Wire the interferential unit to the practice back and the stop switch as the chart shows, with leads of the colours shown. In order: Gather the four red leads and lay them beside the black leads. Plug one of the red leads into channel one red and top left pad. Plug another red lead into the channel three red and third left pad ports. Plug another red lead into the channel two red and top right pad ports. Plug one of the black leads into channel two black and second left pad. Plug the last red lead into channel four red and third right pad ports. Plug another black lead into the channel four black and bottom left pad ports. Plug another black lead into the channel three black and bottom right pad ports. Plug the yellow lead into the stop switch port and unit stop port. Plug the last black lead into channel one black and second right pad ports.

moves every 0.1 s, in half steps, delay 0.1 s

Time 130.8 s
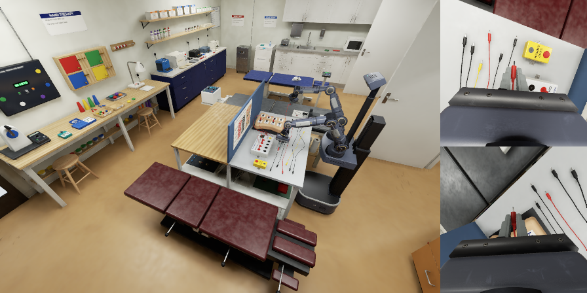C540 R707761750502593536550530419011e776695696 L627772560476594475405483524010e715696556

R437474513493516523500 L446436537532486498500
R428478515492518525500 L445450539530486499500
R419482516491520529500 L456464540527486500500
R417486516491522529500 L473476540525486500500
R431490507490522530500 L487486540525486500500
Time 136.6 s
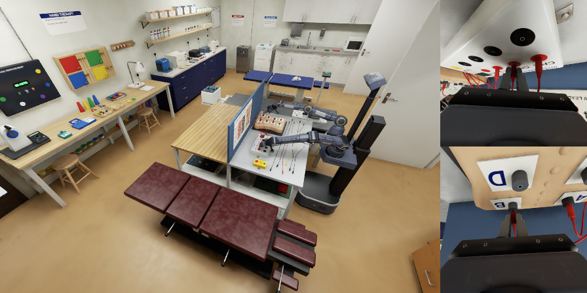C540 R630792750436571530458500409011e738748698 L599801607470571564410500457010e689734550

R508534496
hold
R505514497 L504512499
R505504497 L504504499
R504500499 L502498501
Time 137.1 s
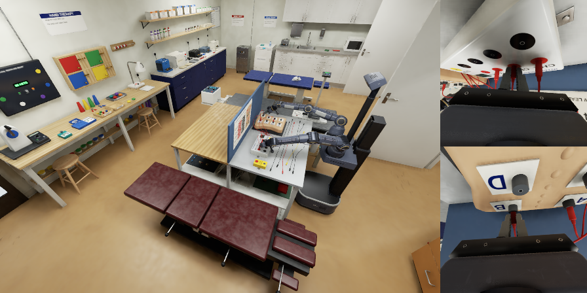C540 R630793750436571530458500409011e738748698 L599802607470571564410500457010e689735550

R504496499 L502494501
hold
hold
R504496499500500500515 L503494499499500502515
hold
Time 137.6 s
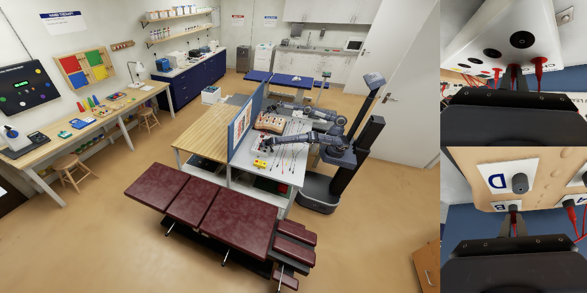C540 R630793750437572529458500409011e738750698 L599802607471572563409500458010e689734551

hold
hold
hold
hold
R507496498 L504498499
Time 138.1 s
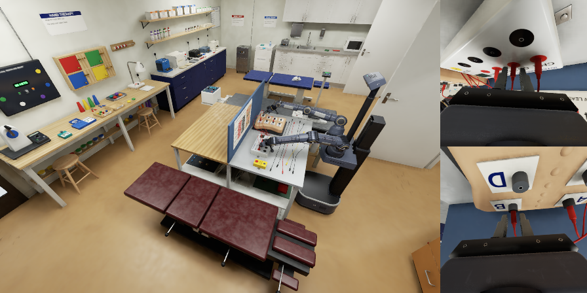C540 R630793750437572529458500409026e737752697 L599801607470572563409500458025e689733550

R515484492 L510486488
R530470486 L514472477
R547458484503496497500 L520456462496502499500
R559454481505492491500 L524446451490504499500
R559462481507486483500 L520450452481508500500
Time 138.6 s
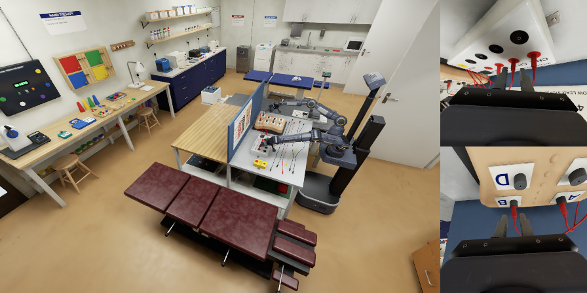C540 R637786747438573529460502409026e743733699 L602794601471573561409499459025e692728547

R554474488511480478500 L514460456473512500500
R551482491512476475500 L510462461468514500500
R551482493513476473500 L510464461468514500500
R552482494513476473500 L511466457468514500500
R553486492512478475500 L511474457471514499500
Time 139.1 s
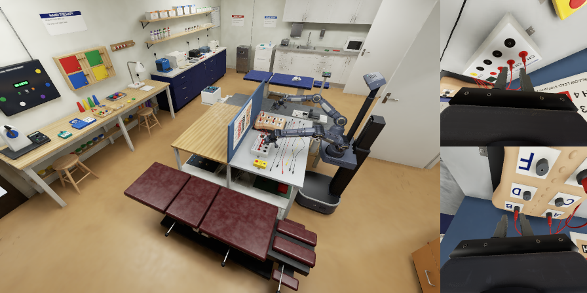C540 R651779745449582527481519404026e752718699 L605783589477587543405489471025e696720550

R555492492514478475500 L512480456471512499500
R555496492514476475500 L513488454473512500500
R554500494512476475500 L512494456475510500500
R554504494512478475500 L510498461477508501500
R554508496514478475500 L510502463479510500500
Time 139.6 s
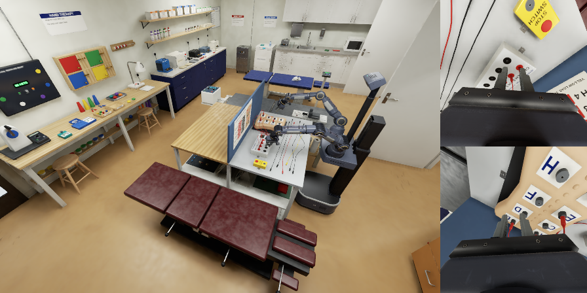C540 R665778742464589528509533406026e758710698 L608780576480596522402483485025e697716553

R554510496514478475500 L510506461479510500500
R554512494512478475500 L508510463479508500500
R554514494512478475500 L508510463479510502500
R554516496514476475500 L510512461479510502500
R554516496514476475500 L511512459477510501500
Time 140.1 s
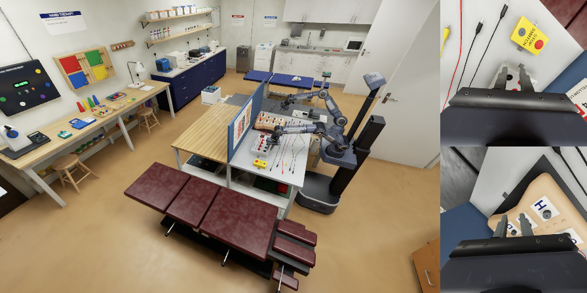C540 R680782741479592533538539416026e763704696 L609782566481598504402481498025e698715554

R552514496514478475500 L510512461477510501500
R552516494515478473500 L508514461477510499500
R552514496512478475500e509492499 L508514461477510499500
R551514497512478475500 L510516463477510501500
R551516497514478475500 L509514465477510501500
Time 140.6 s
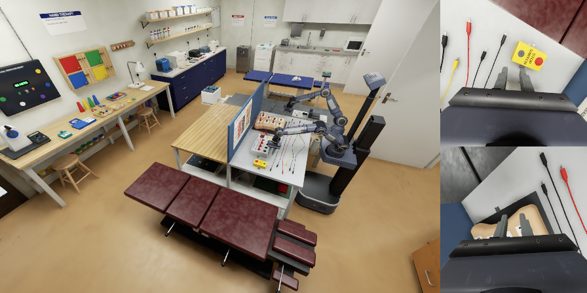C540 R694786740493590542564537433026e766700694 L611787554481597484402483512025e699713555

R549518497514476475500 L507516464477510501500
R545522496512478475500 L507520464477510501500
R545526498512478475500 L509522465477510501500
R540528498514478475500 L507526466475510500500
R537534497514476475500 L507532466470512501500
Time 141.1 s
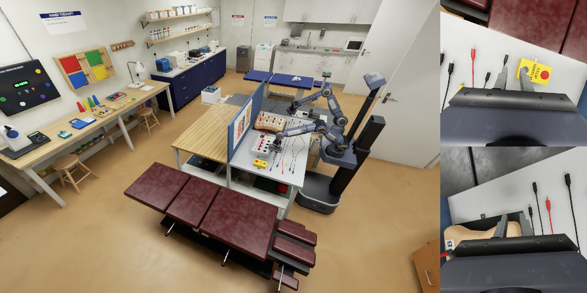C540 R706792739503584553585526454026e767698692 L613793545478591465404486525025e700712557

R529540501514476475500 L505538470468514500500
R523542501514476475500 L505542478468514500500
R516544501512478475500 L504542482470512501500
R512542502512478476500 L503540484470512501500
R510534501512482481500 L502532488477510501500
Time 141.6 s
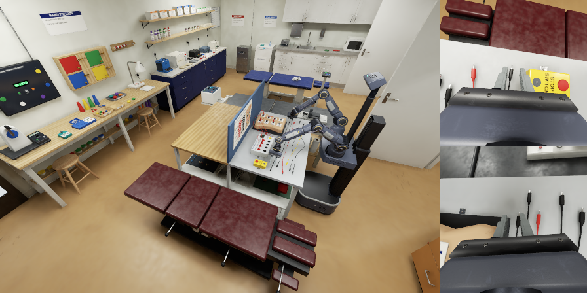C540 R712804739510575565597508477026e760702689 L613804538472577443408495540025e696715565

R508524501509486486500 L502522494484508499500
R506512500 L503510497492504499500
R504504499501498498500 L504502499497502501500
hold
hold
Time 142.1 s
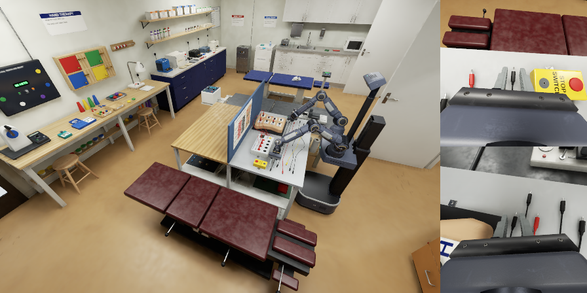C540 R714809739510571570599500486026e755705687 L613809536468571437411500545025e694719571

R499522502 L501522503
R499546502 L503546505
R499544502 L501544504
R502526501 L502526501
R502512501 L504510499
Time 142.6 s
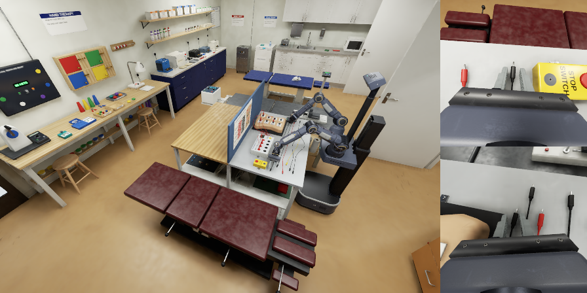C540 R713817740510571570599500486026e751710687 L613817537468571437411500545025e692724572

R502506501 L504504499
L502500501
hold
hold
R502500501500500500474 L502498501500500500474
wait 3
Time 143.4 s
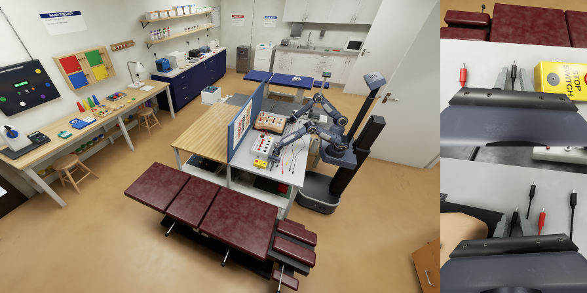C540 R713818739510571570599500486026e750711687 L613818537468571437411500545026e691725572

hold
hold
hold
hold
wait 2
R499480496 L505478506
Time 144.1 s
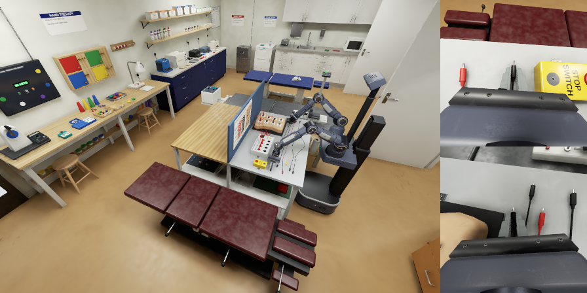C540 R713818739510571570599500486011e750711687 L613818537468571437411500545011e692725573

R494456492499500502500 L505456512502498501500
R485430493489506507500 L500430519513494500500
R477414499481512513500 L493414523523490499500
R471408505476514517500 L486406523530488497500
R468408507473516519500 L484408522532486498500
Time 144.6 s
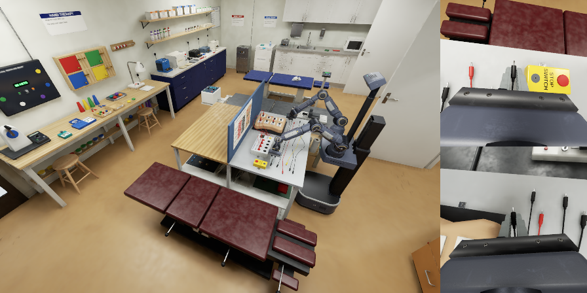C540 R709802738509578563598505480011e758703689 L612802542472578444408495540011e696717568

R468406509472516521500 L484406524534486498500
R468408507475516519500 L484408524534486498500
R467406506475516519500 L482406524534486498500
R465410506472516521500 L486408525534486498500
R461412511472516521500 L503412530534488500500
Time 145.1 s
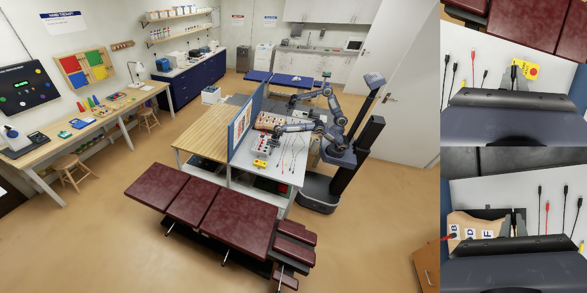C540 R699776740500592540591516462011e770698695 L607776548480593469404487524011e698714560

R454416513475514519500 L520418536532488500500
R445430514477514518500 L527430540530488499500
R439446514478514516500 L526448544526490498500
R446460506478514516500 L524458550524490497500
R463470490476514517500 L522466557526488498500
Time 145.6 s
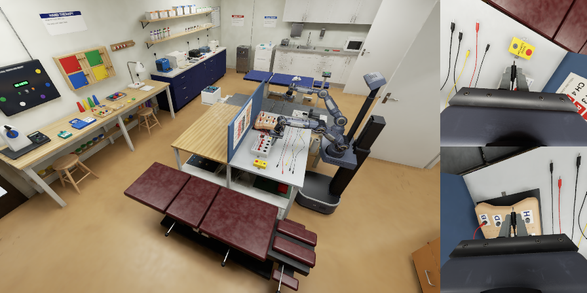C540 R684757743488598518582520446011e764706699 L612757559483598494402483509011e699712557

R474480477475516519500 L517476560527488500500
R476488471474516521500 L510486562527490500500
R472496470474516521500 L502498559526490498500
R467500471472516521500 L495502561528490498500
R456510467473516519500 L488514563528490498500
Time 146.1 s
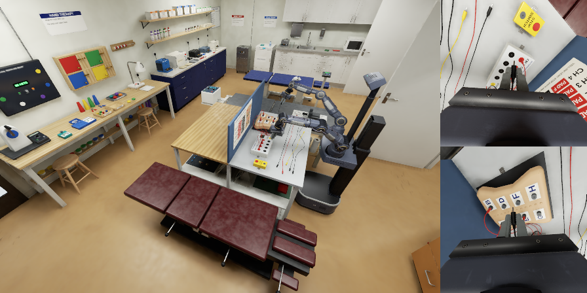C540 R675753737471596497568519430011e761711703 L614753576484597517401484494011e701710557

R443520461475516519500 L483528568528488498500
R434530456475514519500 L472542567530488499500
R432534457476514517500 L467550557534488500500
R431538459476514517500 L466554548535486501500
R429538459477514520500 L466556542534486500500
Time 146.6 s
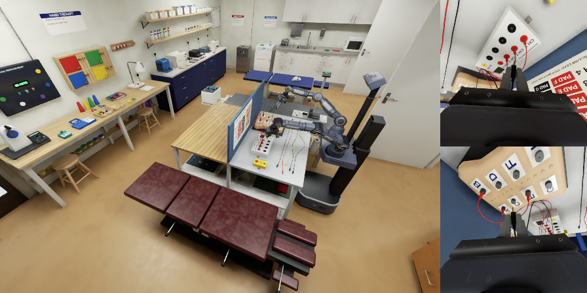C540 R657761726454586480555511417011e757718705 L606764593482589542403490479010e695717558

R432538462477514520500 L480556536534486500500
R434540464477514518500 L508558534536486499500
R445546470481512515500 L530558524530488499500
R462550480488508511500 L541558511516494501500
R477558493 L539560502508498501500
